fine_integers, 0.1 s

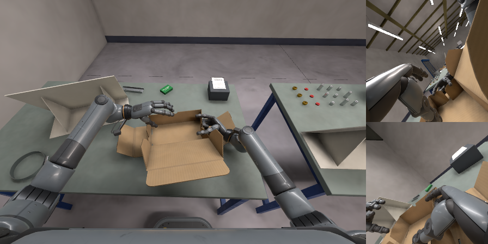R 561 -79 78, 1 100 -10, 100 -2 -5, 59, tips 18 -6 123, 28 96 125, 6 44 75, -13 40 66. L 537 91 150, 11 -70 -70, -10 69 -71, 96, tips 17 10 122, 29 -103 124, 6 -106 125, -18 -106 121. Base. Head 0 52. Camera 122 1 659, 62 0 -79, 0 -100 0
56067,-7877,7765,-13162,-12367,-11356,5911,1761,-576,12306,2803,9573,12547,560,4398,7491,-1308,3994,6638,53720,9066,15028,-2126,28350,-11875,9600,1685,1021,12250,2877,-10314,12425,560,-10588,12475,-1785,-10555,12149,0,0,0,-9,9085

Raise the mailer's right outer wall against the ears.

55799,-8088,6442,-13012,-12328,-11533,5915,294,-599,12087,2803,9473,12647,560,4319,7574,-1323,3993,6648,53426,12271,18516,-2145,28384,-11873,7067,1685,-579,12350,2777,-8914,12525,560,-9388,12475,-1685,-9455,12149,1,0,3,-11,9084
